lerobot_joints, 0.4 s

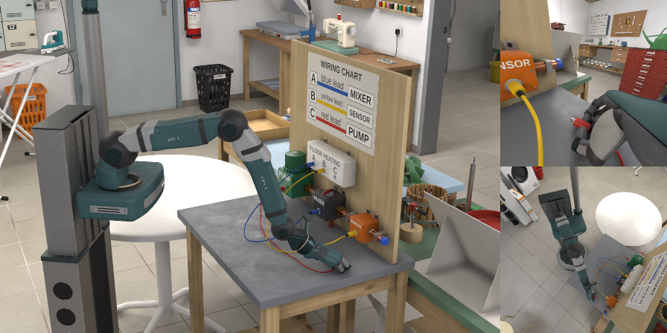R joints -5 70 90 -32 52, 714 98 816, 34 51 -79, 83 -56 0, 1, tips 18 35 104, 20 59 107, 6 44 69. Torso joints 730. Base. Camera 737 -1739 1857, -15 92 -36, 99 16 -1
{"j1.pos": -5.4, "j2.pos": 70.2, "j3.pos": 90.5, "j4.pos": -31.6, "j5.pos": 52.3, "grip.pos": 1, "thumb_x.pos": 18.1, "thumb_y.pos": 34.9, "thumb_z.pos": 104.2, "index_x.pos": 19.6, "index_y.pos": 58.6, "index_z.pos": 106.8, "middle_x.pos": 6.4, "middle_y.pos": 43.9, "middle_z.pos": 69.0, "t1.pos": 729.9, "forward.pos": 0.0, "left.pos": 0.0, "turn_left.pos": 0.0}

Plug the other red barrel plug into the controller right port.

{"j1.pos": -5.6, "j2.pos": 67.4, "j3.pos": 92.7, "j4.pos": -30.8, "j5.pos": 52.9, "grip.pos": 0, "thumb_x.pos": 19.1, "thumb_y.pos": 46.8, "thumb_z.pos": 98.5, "index_x.pos": 21.6, "index_y.pos": 43.9, "index_z.pos": 98.6, "middle_x.pos": 6.4, "middle_y.pos": 43.9, "middle_z.pos": 64.6, "t1.pos": 729.9, "forward.pos": 0.0, "left.pos": 0.0, "turn_left.pos": 0.0}
